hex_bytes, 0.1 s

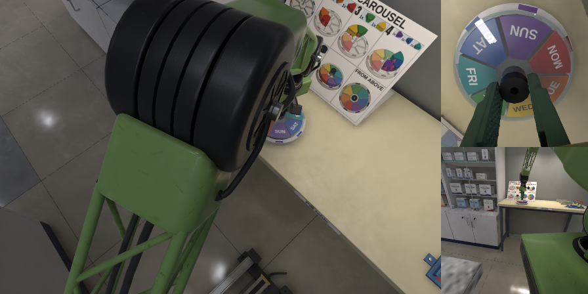R 152 733 477, 0 100 0, -92 0 -38, 30. Base. Camera 1596, -3 90 44, 100 3 0

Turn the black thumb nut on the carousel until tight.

80080080080A8059FCFFF800800800
